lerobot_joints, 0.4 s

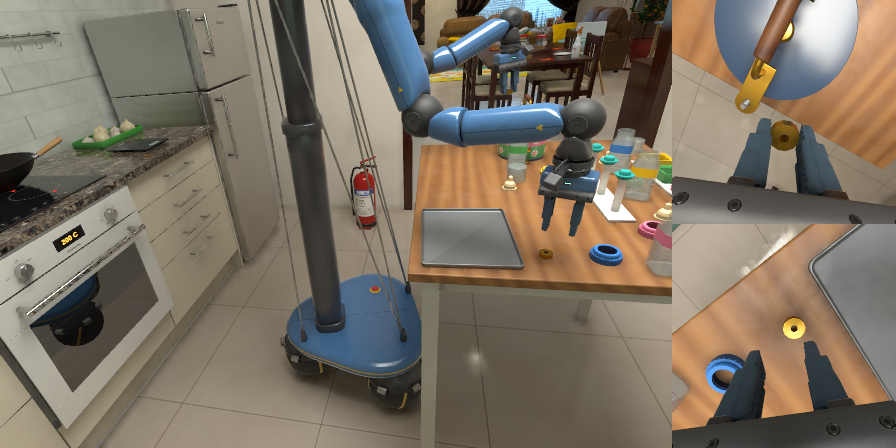R joints 41 16 83 0 -99 -92, 425 -513 80, 0 0 -100, -78 63 0, 40. L joints 0 30 86 0 -112 94, 614 213 217, 8 0 -100, -99 -7 -8, 27. Torso joints 803. Base. Camera -29 -1204 519, -2 88 -48, 99 -4 -10
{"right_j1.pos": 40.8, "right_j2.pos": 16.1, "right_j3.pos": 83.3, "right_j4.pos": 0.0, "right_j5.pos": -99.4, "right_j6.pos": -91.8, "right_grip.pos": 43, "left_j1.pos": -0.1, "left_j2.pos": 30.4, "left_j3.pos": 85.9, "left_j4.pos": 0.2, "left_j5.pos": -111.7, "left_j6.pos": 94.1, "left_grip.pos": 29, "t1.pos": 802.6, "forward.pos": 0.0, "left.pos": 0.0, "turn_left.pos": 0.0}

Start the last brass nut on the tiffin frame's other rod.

{"right_j1.pos": 41.5, "right_j2.pos": 14.5, "right_j3.pos": 79.1, "right_j4.pos": 0.0, "right_j5.pos": -93.7, "right_j6.pos": -100.5, "right_grip.pos": 43, "left_j1.pos": -0.2, "left_j2.pos": 30.4, "left_j3.pos": 85.9, "left_j4.pos": 0.2, "left_j5.pos": -111.7, "left_j6.pos": 94.1, "left_grip.pos": 20, "t1.pos": 802.6, "forward.pos": 0.1, "left.pos": 0.1, "turn_left.pos": 0.0}
